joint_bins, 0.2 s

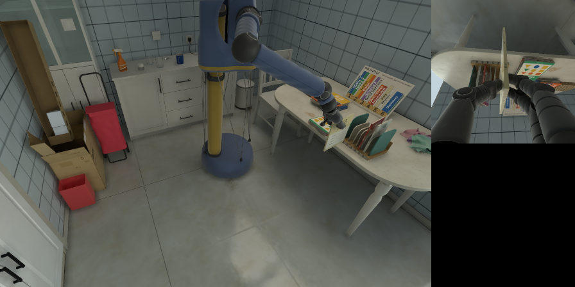R joints 65 101 -92 107 -25 16 -19, 595 -683 986, 56 38 -73, -50 86 6, 1, tips 0 -10 176, 15 13 178, -15 13 178. Torso joints 815. Base. Camera -90 -1807 1754, -2 77 -64, 100 3 1

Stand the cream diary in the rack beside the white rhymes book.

127 124 131 115 127 135 130 0 128 128 128 128 128 128 128 128 128 128 128 128 128
